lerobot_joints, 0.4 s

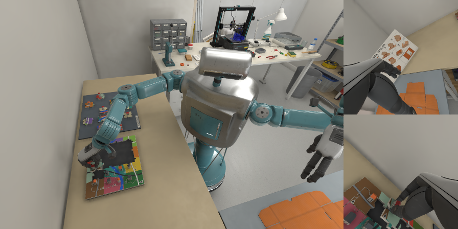R joints 102 28 -78 68 47 -90 74, 721 -266 885, -1 -2 -100, 79 -62 1, 1, tips 15 35 125, 16 58 126, 7 44 64. L joints 65 107 3 115 111 -96 25, 360 422 1126, 0 0 -100, -100 0 0, 96, tips 15 12 123, 21 -106 124, 4 -106 125. Torso joints 158. Base. Camera 863 223 1578, -62 -40 -68, -58 81 5
{"right_j1.pos": 102.5, "right_j2.pos": 28.4, "right_j3.pos": -78.0, "right_j4.pos": 67.6, "right_j5.pos": 46.8, "right_j6.pos": -89.6, "right_j7.pos": 73.5, "right_grip.pos": 1, "right_thumb_x.pos": 14.9, "right_thumb_y.pos": 35.1, "right_thumb_z.pos": 124.6, "right_index_x.pos": 15.7, "right_index_y.pos": 58.5, "right_index_z.pos": 125.9, "right_middle_x.pos": 6.7, "right_middle_y.pos": 44.3, "right_middle_z.pos": 64.2, "left_j1.pos": 64.8, "left_j2.pos": 106.8, "left_j3.pos": 2.6, "left_j4.pos": 115.3, "left_j5.pos": 111.3, "left_j6.pos": -95.9, "left_j7.pos": 25.0, "left_grip.pos": 100, "left_thumb_x.pos": 15.1, "left_thumb_y.pos": 12.0, "left_thumb_z.pos": 123.1, "left_index_x.pos": 21.2, "left_index_y.pos": -105.7, "left_index_z.pos": 124.2, "left_middle_x.pos": 4.1, "left_middle_y.pos": -106.2, "left_middle_z.pos": 125.3, "t1.pos": 157.6, "forward.pos": 0.0, "left.pos": 0.0, "turn_left.pos": 0.0}

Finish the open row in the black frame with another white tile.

{"right_j1.pos": 99.3, "right_j2.pos": 24.7, "right_j3.pos": -79.5, "right_j4.pos": 61.5, "right_j5.pos": 44.4, "right_j6.pos": -83.9, "right_j7.pos": 74.4, "right_grip.pos": 0, "right_thumb_x.pos": 16.0, "right_thumb_y.pos": 42.9, "right_thumb_z.pos": 122.3, "right_index_x.pos": 16.7, "right_index_y.pos": 50.5, "right_index_z.pos": 123.5, "right_middle_x.pos": 6.6, "right_middle_y.pos": 44.3, "right_middle_z.pos": 64.0, "left_j1.pos": 64.9, "left_j2.pos": 106.7, "left_j3.pos": 2.6, "left_j4.pos": 115.3, "left_j5.pos": 111.3, "left_j6.pos": -96.0, "left_j7.pos": 25.0, "left_grip.pos": 100, "left_thumb_x.pos": 15.1, "left_thumb_y.pos": 12.0, "left_thumb_z.pos": 123.1, "left_index_x.pos": 21.2, "left_index_y.pos": -105.7, "left_index_z.pos": 124.2, "left_middle_x.pos": 4.1, "left_middle_y.pos": -106.2, "left_middle_z.pos": 125.3, "t1.pos": 157.6, "forward.pos": -0.1, "left.pos": -0.1, "turn_left.pos": 0.0}
